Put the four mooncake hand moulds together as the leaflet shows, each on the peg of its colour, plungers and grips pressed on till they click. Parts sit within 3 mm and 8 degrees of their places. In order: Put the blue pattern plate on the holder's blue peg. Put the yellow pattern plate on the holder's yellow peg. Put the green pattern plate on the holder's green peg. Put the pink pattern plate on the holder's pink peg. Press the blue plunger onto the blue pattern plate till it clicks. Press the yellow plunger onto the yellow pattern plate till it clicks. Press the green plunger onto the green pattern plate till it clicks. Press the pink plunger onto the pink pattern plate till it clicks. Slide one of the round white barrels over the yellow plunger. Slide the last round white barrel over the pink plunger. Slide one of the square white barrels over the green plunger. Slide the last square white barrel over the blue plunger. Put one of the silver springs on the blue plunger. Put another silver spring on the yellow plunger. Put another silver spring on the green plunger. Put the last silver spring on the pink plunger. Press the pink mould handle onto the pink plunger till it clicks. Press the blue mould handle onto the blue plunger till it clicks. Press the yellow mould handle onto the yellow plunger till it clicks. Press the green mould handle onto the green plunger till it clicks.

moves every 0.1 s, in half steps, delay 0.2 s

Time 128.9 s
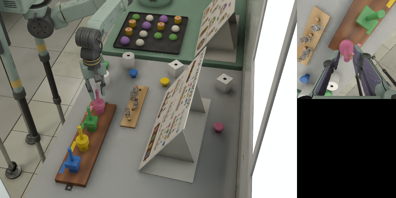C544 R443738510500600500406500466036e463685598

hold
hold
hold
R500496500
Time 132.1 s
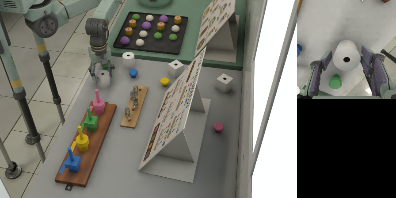C544 R442758558500600500406500466068e452703647

hold
hold
hold
hold
hold
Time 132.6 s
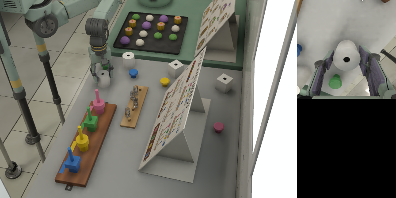C544 R442758558500600500406500466053e452703647

R500496500500500500494
R500474500
R501448498
R499422495
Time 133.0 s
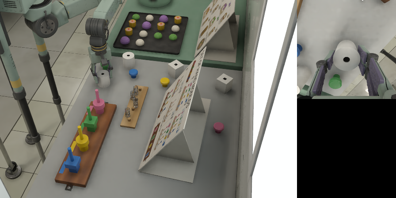C544 R442758558500600500406500466052e452703647

R497406486
R498402473
R495406457
R494420440
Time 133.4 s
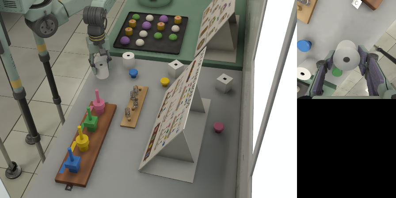C544 R442743556500600500406500466052e452695645

R493432423
R490454412
R489470402
R488484397e518474397
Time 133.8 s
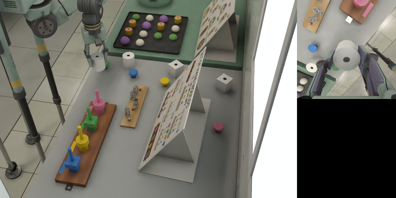C544 R441725544500600500406500466052e455682631

R487492394e515482394
R489496395
R490496393
R488496392e502508393
